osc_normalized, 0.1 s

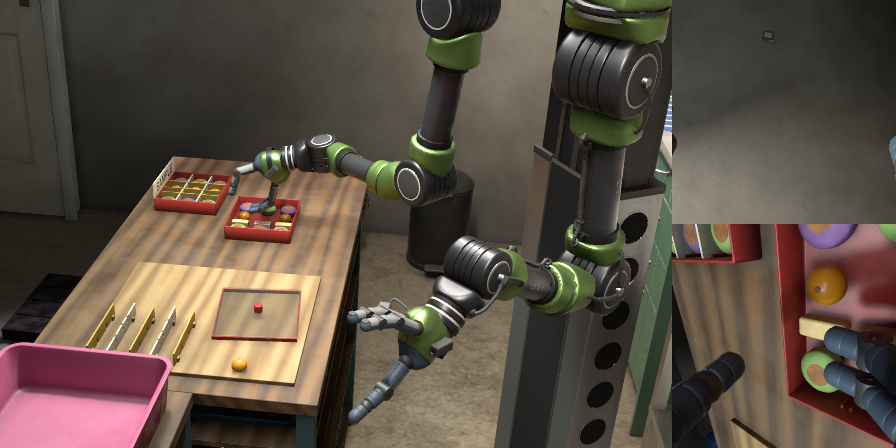R 365 -680 79, 56 -27 -78, -70 35 -62, 48, tips 0 -33 145, 12 32 147, -12 32 146. L 531 383 334, 94 34 0, 1 0 -100, 126, tips 0 75 145, 12 -74 147, -12 -74 147. Base. Camera 946 1251 1023, -35 -82 -45, -92 38 3

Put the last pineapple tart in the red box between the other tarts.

[0.055, 0.167, 0.006, 0.014, 0.042, 0.060, 0.24, 0.000, 0.000, 0.000, 0.000, 0.000, 0.000, 0.000, 0.000, 0.000, 0.000, 0.003, -0.001, 0.000, 0.000, 0.000, -1.00, 0.000, 0.000, 0.000, 0.000, 0.000, 0.000, 0.000, 0.000, 0.000, 0.000, 0.000, 0.000]
